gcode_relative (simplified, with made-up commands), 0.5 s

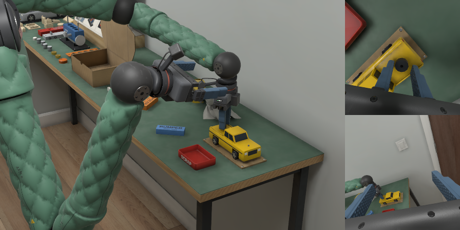R 537 -465 441, 92 33 -20, 29 -93 -21, 110. L 796 -12 74, 0 0 -100, 70 72 0, 33. Base. Camera 71 -1605 935, 29 85 -43, 95 -32 0

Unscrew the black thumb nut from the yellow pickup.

T1 G91 G1 X-0.3 Y-0.2 Z0.1
T2 G91 G1 X0.1 Y-0.5 Z-0.6 A0.0 B0.3 C5.8 S12.2
